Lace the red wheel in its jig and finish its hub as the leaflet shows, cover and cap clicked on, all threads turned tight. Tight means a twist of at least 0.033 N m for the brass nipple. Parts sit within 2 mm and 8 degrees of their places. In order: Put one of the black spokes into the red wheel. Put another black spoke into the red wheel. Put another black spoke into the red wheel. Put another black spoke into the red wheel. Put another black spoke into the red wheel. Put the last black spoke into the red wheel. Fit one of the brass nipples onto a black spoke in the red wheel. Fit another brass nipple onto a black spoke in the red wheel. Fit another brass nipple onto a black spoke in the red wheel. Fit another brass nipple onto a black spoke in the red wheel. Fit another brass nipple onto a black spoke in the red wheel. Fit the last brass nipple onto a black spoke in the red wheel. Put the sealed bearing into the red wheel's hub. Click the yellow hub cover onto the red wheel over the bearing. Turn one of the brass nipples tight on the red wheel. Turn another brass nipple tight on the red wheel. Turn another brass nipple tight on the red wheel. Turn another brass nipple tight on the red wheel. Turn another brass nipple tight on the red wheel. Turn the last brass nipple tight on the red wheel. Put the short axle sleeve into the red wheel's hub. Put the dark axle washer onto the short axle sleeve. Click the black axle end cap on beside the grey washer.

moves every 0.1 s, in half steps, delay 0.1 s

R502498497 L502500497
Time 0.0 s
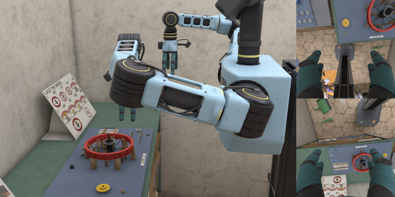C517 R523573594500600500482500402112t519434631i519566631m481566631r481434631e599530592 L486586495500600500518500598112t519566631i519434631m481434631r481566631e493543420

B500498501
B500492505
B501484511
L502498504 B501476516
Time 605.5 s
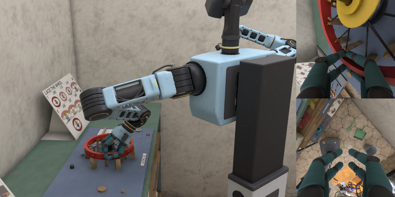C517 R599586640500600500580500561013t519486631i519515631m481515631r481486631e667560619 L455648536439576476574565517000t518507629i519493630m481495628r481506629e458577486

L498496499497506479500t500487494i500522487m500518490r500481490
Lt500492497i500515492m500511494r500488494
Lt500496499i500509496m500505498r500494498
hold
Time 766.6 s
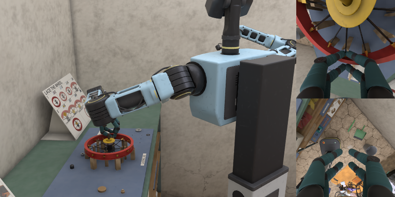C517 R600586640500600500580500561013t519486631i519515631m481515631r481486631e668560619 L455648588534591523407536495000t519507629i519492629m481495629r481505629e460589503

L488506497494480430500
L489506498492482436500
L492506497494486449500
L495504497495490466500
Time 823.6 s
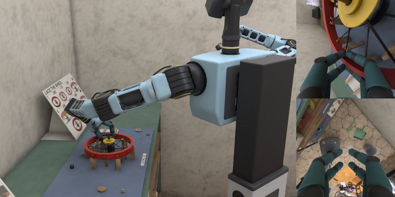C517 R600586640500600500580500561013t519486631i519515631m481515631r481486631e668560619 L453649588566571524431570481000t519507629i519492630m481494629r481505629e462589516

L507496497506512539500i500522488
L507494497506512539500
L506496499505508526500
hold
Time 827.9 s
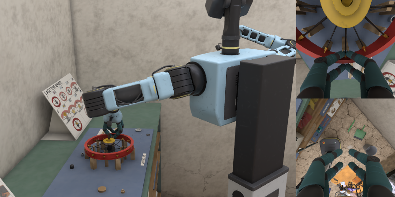C517 R600586640500600500580500561013t519486631i519515631m481515631r481486631e667560619 L456648588501597522400499506000t519508630i519492629m481495629r481505629e457580500

L484502499496476422500
L487504499495474424500t500487494
L487506499494476423500
L488506497493478428500
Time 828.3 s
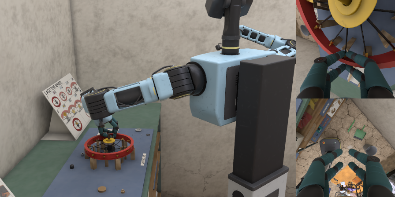C517 R600586639500600500580500561013t519486631i519515631m481515631r481486631e668560619 L454648588541588522411544491000t519507629i519492629m481495629r481505629e458583504

L489506498493482439500
L494506499494486456500
L497504498497492475500
L499502497500498493500
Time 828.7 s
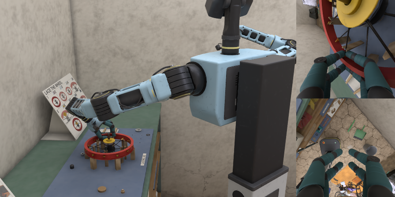C517 R600586639500600500580500561013t519486631i519515631m481515631r481486631e667560619 L453649588567571524432571480000t519507630i519492630m481495629r481505629e461588515

L504500498502504513500
L506498499503508530500
L506496499506512539500
L506494499506512539500
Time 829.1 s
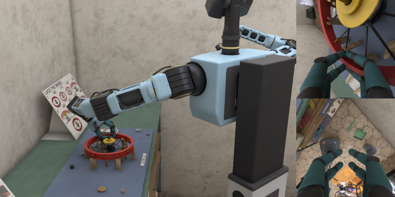C517 R599586639500600500580500561013t519486631i519515631m481515631r481486631e667560619 L454649588561576523426565483000t519507630i519492630m481495629r481505629e461588514

L506496499505508526500
hold
Lt500490495i500517491m500514492r500485492
Lt500494497i500511495m500508496r500491496
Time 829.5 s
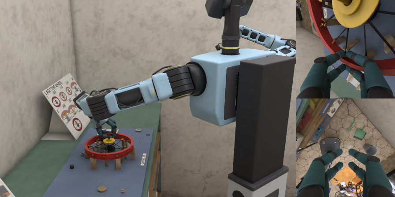C517 R599586639500600500580500561013t519486631i519515631m481515631r481486631e667560619 L454648588550583523416554488000t519507630i519492630m481495629r481505629e459585508

Lt500493496i500514493m500511494r500489494
Lt500492496m500512494r500488494
Lt500496498i500506497m500506497r500494497
Lt500500501i500499500m500499500r500501500
Lt500502500i500498500m500498500r500502500
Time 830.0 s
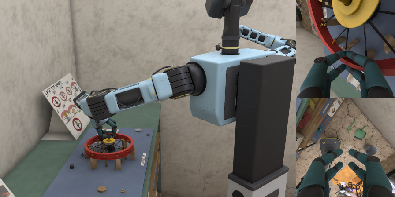C517 R599586639500600500580500561013t519486631i519515631m481515631r481486631e667560619 L454648588550583523417554488000t519508630i519491630m481494629r481506629e459585508

hold
L501496498501504510500
L500490496502508523500t500502500i500498500m500499500r500502500
L504486493505516548500
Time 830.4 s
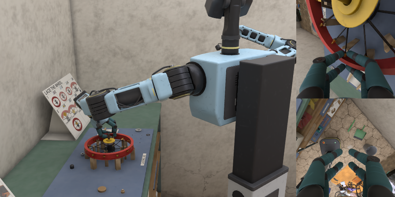C517 R599586640500600500580500561013t519486631i519515631m481515631r481486631e668560619 L454648588546586523414549489005t519510630i519489630m481492629r481508629e459584506

L514484492506524574500m500499500
L523486493507532599500t500501500m500499500r500501500
L529492495508538613500t500502501i500499501m500496502r500504502
L532500498507540617500m500496502
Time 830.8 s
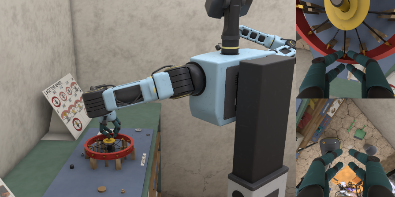C517 R599586639500600500580500561013t519486631i519515631m481515631r481486631e668560619 L455647586501598521400500507008t519512630i519488630m481491629r481510630e457579499

L531506500507538615500
L524510503504532599500
L516510505503526579500
L508510503501516555500
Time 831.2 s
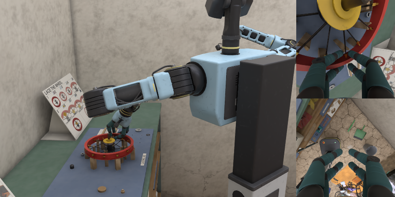C517 R600586640500600500580500561013t519486631i519515631m481515631r481486631e667560619 L458648587454584528418448523010t519513631i519487631m481488631r481513631e457581501

L503508502502510534500t500498500i500502500m500502500r500497500
L502506501502504520500t500498499i500504499m500504499r500495498
Lt500497499i500505498m500505498r500494498
Lm500505498r500495498
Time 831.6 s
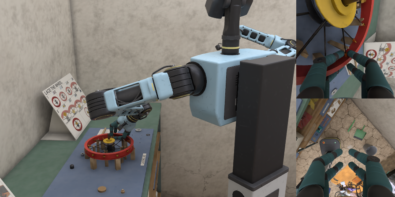C517 R600586639500600500580500561013t519486631i519515631m481515631r481486631e667560619 L459648587439572533433431527004t519511630i519491630m481490630r481509630e459585505

Lm500503499
L498502499
Li500501500
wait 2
Lt500497499i500505498m500505498r500495498
Lt500492497i500513494m500512494r500487494
Lt500486493i500521488m500520488r500480488
Li500521488r500480488
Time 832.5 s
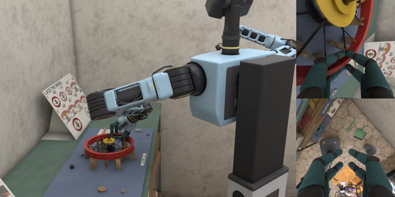C517 R600586640500600500580500561013t519486631i519515631m481515631r481486631e667560619 L459649588439572532433431527000t519509630i519493629m481494629r481505629e459585505

L499500497500500496500i500520489m500519490r500481489
L497498498501496484500t500492497i500514493m500513494r500487494
L494496499500492469500t500494498i500510495m500509496r500491496e494482487
L491494499500486451500t500496499i500508497m500506497r500494497
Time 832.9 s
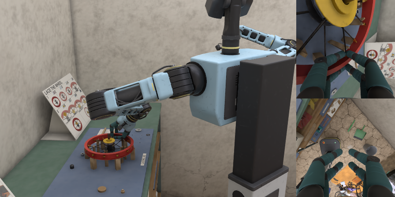C517 R600586640500600500580500561013t519486631i519515631m481515631r481486631e667560619 L458649588443576532429435527000t519508629i519493629m481494629r481505629e458584504

L488494500501480434500t499494498i500509496m500508496r500491496
L487494499500476425500t499492497i500512495m500511495r500489495
L484494499499476422500t500490496i500514493m500514493r500486493
L484496499499476422500t500488494i500516491m500516491r500484491
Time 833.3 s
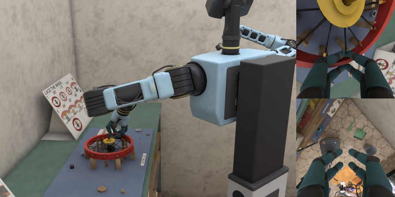C517 R600586640500600500580500561013t519486631i519515631m481515631r481486631e667560619 L457648588476594525406471516000t518509630i519493629m481494629r481505629e457580500

L484496499499474422500t500487494i500518490m500518490r500482490
L484498499496474422500t500487493i500520488m500520489r500480488
L484500499496474422500
L484502499496476422500m500519489
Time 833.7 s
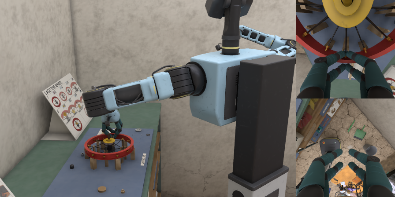C517 R600586640500600500580500561013t519486631i519515631m481515631r481486631e667560619 L456648588511597522401511503000t518508629i519493629m481495629r481505629e457580500

L485504498495476424500i500521488
L485506498494476423500
L488506497492478426500
L489508498493482439500
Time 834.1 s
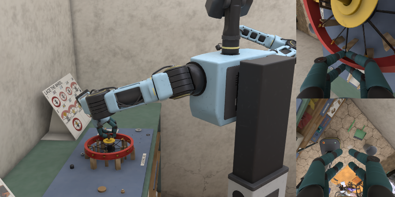C517 R600586639500600500580500561013t519486631i519515631m481515631r481486631e668560619 L454648588550584522416553488000t518507629i519492630m481495629r481505629e459584507

L492506497495486455500
L497504498497492475500
L499502497500498493500
L502500497503504514500
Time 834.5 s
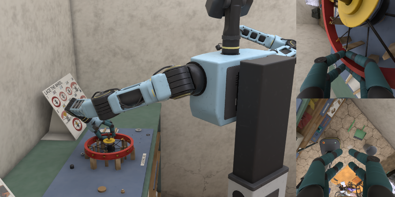C517 R600586639500600500580500561013t519486631i519515631m481515631r481486631e667560619 L453648588567570524433572480000t518507629i519493630m481495629r481505629e462588517

L504498498505508529500
L506496499506512539500t501489495i499522487
L506494499506512539500
L504496498505508526500
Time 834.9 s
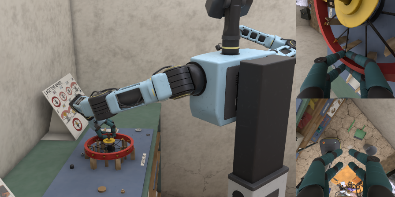C517 R600586639500600500580500561013t519486631i519515631m481515631r481486631e667560619 L454648588556580523421560485000t519507629i519492630m481495629r481505629e460587511

hold
Lt500489495i499521487r500482489
Li499521488m500518490
Li499522487m500519489r500481489
Lt500490495i499520488m500517490r500482490
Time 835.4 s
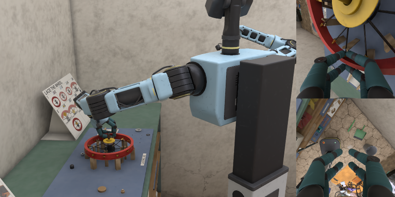C517 R600586640500600500580500561013t519486631i519515631m481515631r481486631e667560619 L454648588550584523416553488000t519507629i519493630m481495629r481505629e459585508

Lt500495498i500510496m500508496r500492496
Lt500501500i500499500m500499500r500501500
L500496496502502508500t500502500i500498500m500498500r500502500
L500490496503506521500t501500500i500501500m500501500r500500499
L506486494504516547500t500502500i500499500m500499500r500501500
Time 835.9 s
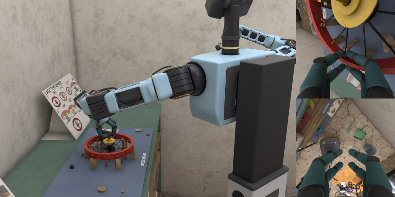C517 R599586640500600500580500561013t519486631i519515631m481515631r481486631e667560619 L454648588548585523415551489003t519509629i519490630m481492629r481507630e459585507

L513484494506524574500i500500499r500501500
L523486493507532599500
L529492495508538613500t500498500i500502499m500501500r500499500
L533500497507540617500t500498500m500499500r500501500
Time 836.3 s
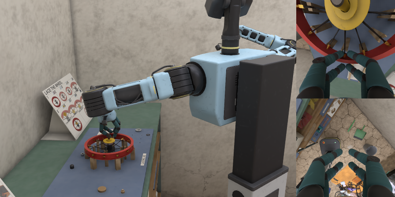C517 R599586639500600500580500561013t519486631i519515631m481515631r481486631e667560619 L455646586509597521400509503005t519511629i519489630m481492629r481508629e457580500

L529506502507540615500t500500501i500500501m500498501r500502501
L522510502504534599500e505520534
L516512505504526580500e506524539
L508510503503516556500m500499500r500501500
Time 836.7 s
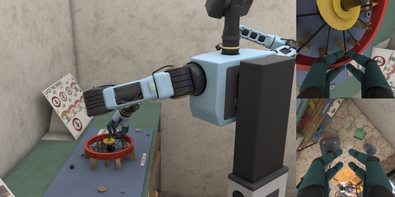C517 R600586640500600500580500561013t519486631i519515631m481515631r481486631e667560619 L458647587454584529418448524005t519510630i519489630m481490630r481509630e457580501

L503508502501510536500t500502501m500499501r500501501
Lt500499500i500503499m500503499r500497499
Li500504499
L500502500t500498500i500504499m500504499r500496499
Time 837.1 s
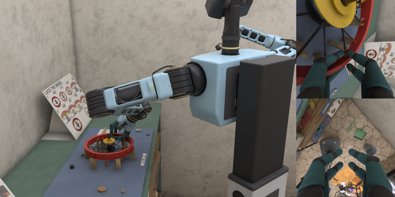C517 R600586640500600500580500561013t519486631i519515631m481515631r481486631e667560619 L459648587440573533432432528004t519510631i519490630m481491630r481509630e458583505

Lt500498499
hold
hold
Lt500496499i500505498m500504498r500496498
Lt500492497i500511495m500511495r500489495
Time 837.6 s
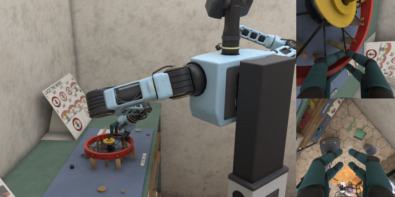C517 R600586639500600500580500561013t519486631i519515631m481515631r481486631e667560619 L459649587440573533432432528002t519510630i519492630m481493630r481507630e458583506

Lt500487494i500519490m500518490r500482490
Lt500489495i500517491m500515492r500484492
L499500497499498497500t499495498i500509496m500508497r500492497
L498498499500496486500m500507497r500493497
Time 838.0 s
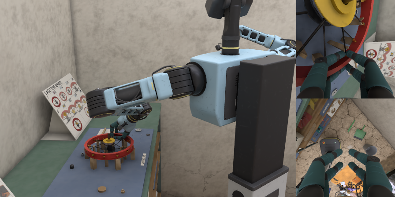C517 R599586640500600500580500561013t519486631i519515631m481515631r481486631e667560619 L458649588440573532432432528000t519508630i519493630m481494629r481506629e458583506

L496496500500490469500
L491494499500486451500
L488494500501480434500t500494498m500508496r500492496
L487494499501478426500t500492497i500512495m500511495r500489495
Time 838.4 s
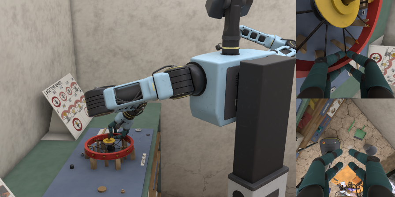C517 R600586640500600500580500561013t519486631i519515631m481515631r481486631e667560619 L458648588457586528416451522000t518509630i519493630m481494630r481506630e457581502

L486494500501476423500t500490496i500514493m500513493r500487493
L486494500499476422500t500489495i500516492m500516492r500484492
L484496499498474423500t500487494i500518490m500518490r500482490
L484498499496474422500t500486493i500521488m500520488r500480488
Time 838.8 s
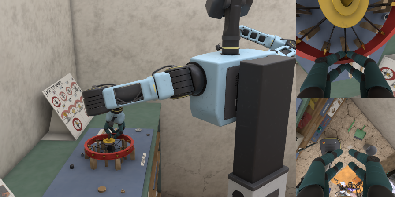C517 R600586640500600500580500561013t519486631i519515631m481515631r481486631e667560619 L457648588491597523401488511000t518508630i519493630m481494629r481505629e457579500

L484500499496474422500
L484502499496476422500
L485504498495476424500
L485506498494476423500
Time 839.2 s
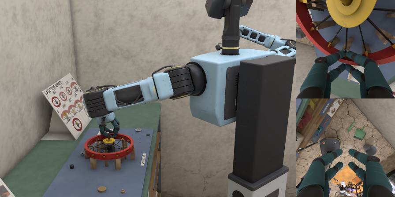C517 R600586639500600500580500561013t519486631i519515631m481515631r481486631e667560619 L455648588536591522408539493000t518507630i519493630m481495629r481505629e458582504

L488508497492478426500
L489508498493482439500i499522487
L492506497495486455500
L497504498497492475500
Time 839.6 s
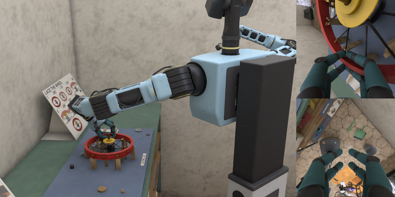C517 R600586640500600500580500561013t519486631i519515631m481515631r481486631e667560619 L454649588565572524431569481000t518507630i519492630m481495629r481505629e461588515

L499502497500498493500
L502500497502504513500
L504498498505508529500
L506496499506512539500
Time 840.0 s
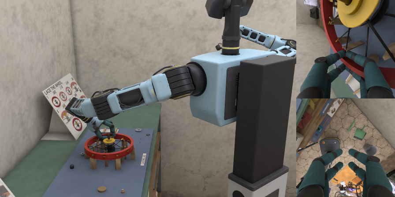C517 R600586640500600500580500561013t519486631i519515631m481515631r481486631e667560619 L454649588565572524430569481000t518507630i519492630m481495629r481505629e461588516

L506494499506512539500i499523486
L504496498505508526500
hold
hold
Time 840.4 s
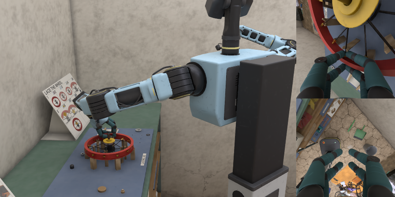C517 R600586639500600500580500561013t519486631i519515631m481515631r481486631e667560619 L454648588550583523417554488000t518507630i519492630m481495629r481505629e459585508

Lt501488494i499523486
Li499523486
Lt501489494i499521488m500518489r500482489
Lt500495498i499510496m500508496r500492496
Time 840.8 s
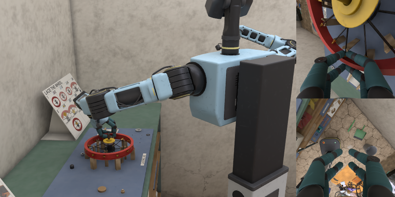C517 R600586640500600500580500561013t519486631i519515631m481515631r481486631e667560619 L454648588550583523416554488000t519507630i519492630m481495629r481505629e459584507

Lt499500500i500499500m500499500r500501500
Lt499502500i500497500m500497500r500503500
L501500498t500502500m500498500r500502500
hold
hold
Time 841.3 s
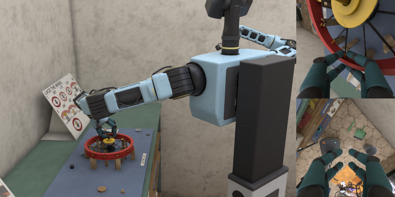C517 R599586640500600500580500561013t519486631i519515631m481515631r481486631e667560619 L454648588550583523416554488004t518509630i519489630m481492629r481508630e459584507

L502494497501504510500
L501490494502508523500t500501500i500499500m500498500r500502500
L506486494504514547500
L513484494506524574500i500499500
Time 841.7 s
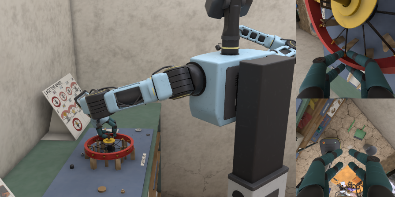C517 R599586640500600500580500561013t519486631i519515631m481515631r481486631e667560619 L454648588546586523414549490005t519510630i519489630m481492629r481508630e458584506

L523488493507532599500
L529492495508538613500i500501500
L532498498507540617500t500501501i500500501m500499501r500501501
L529506502507538615500m500498501r500502501
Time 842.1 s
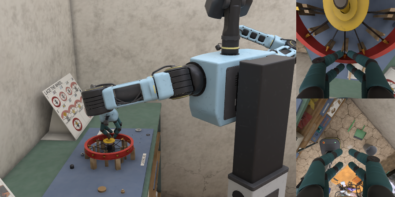C517 R600586639500600500580500561013t519486631i519515631m481515631r481486631e667560619 L456647586493597522401491510006t519511630i519488630m481490630r481510630e457578499

L522510502504532599500t500501501e504516535
L514512504503526579500t500501500i500499500r500502501e506522539
L508510503501518555500t500501500
L503508502501510536500t500499500i500502500m500501501r500499501
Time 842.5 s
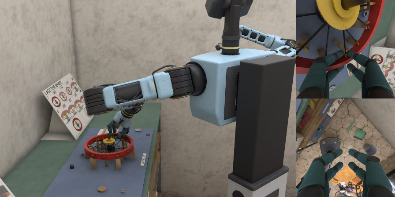C517 R600586640500600500580500561013t519486631i519515631m481515631r481486631e667560619 L458648587451582530421443525008t519512631i519488631m481488630r481511631e457580503

L502504501t500498500i500504499m500502500r500497499
Lt500497499i500505498m500504498r500495498
Lt500497499i500505498m500504498r500495498
hold
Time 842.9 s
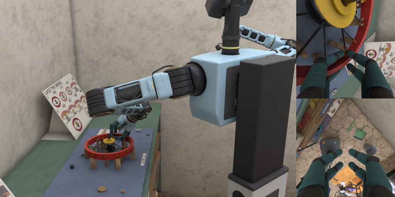C517 R600586639500600500580500561013t519486631i519515631m481515631r481486631e667560619 L459648587440573533432432527004t519510631i519490630m481490630r481510630e458582506

hold
hold
Lt500496499i500506498m500505499r500496498
Lt500491496i500514494m500512495r500488494
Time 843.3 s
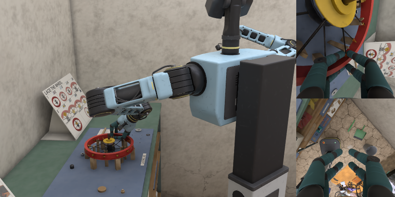C517 R600586639500600500580500561013t519486631i519515631m481515631r481486631e667560619 L459648587440573533432432528002t519509630i519491630m481492629r481507629e458582506

Lt500487493i500520489m500518490r500482490
Lt500491496i500514493m500511494r500488494
L499500497499500497500t500495498i500508496m500506497r500494497
L498498499500496486500
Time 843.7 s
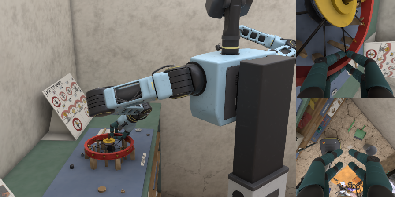C517 R599586640500600500580500561013t519486631i519515631m481515631r481486631e667560619 L458649588440573532432432528000t519508629i519493630m481494629r481505629e458583506

L496498500500490469500
L493494500500484451500
L488494500501480434500
L487492499501478426500t500493497i500509496m500508496r500492496
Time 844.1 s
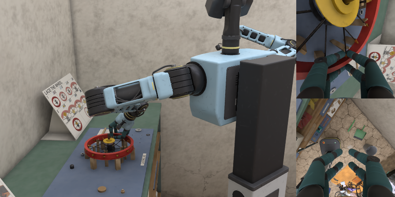C517 R600586640500600500580500561013t519486631i519515631m481515631r481486631e667560619 L458648588450581529422443524000t519509630i519493629m481494629r481506629e457581504

L486494500501476423500t500491496i500512495m500510495r500490495
L486494500499476422500t500490495i500514493m500513493r500487493
L484496499498476423500t500488495i500517492m500515492r500485492
L484498499498474423500t500487494i500519490m500517491r500483491
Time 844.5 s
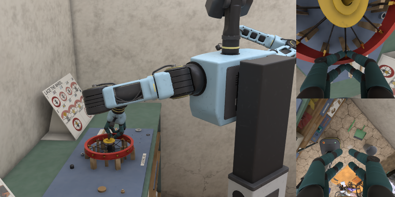C517 R600586640500600500580500561013t519486631i519515631m481515631r481486631e667560619 L457648588491597523401488511000t519508629i519493629m481494629r481505629e457578500

L484500499496474422500t500486493i500521488m500518489r500481489
L485502498496474422500
L487504499494476423500t500487494
L487506499494476423500m500518490
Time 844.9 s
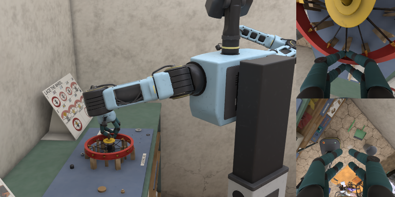C517 R600586640500600500580500561013t519486631i519515631m481515631r481486631e668560619 L455648588527594522404528497000t519507629i519493630m481494628r481505628e457580503

L488508497493478428500
L490508496493482439500
L494506499494486456500
L497504498497492475500
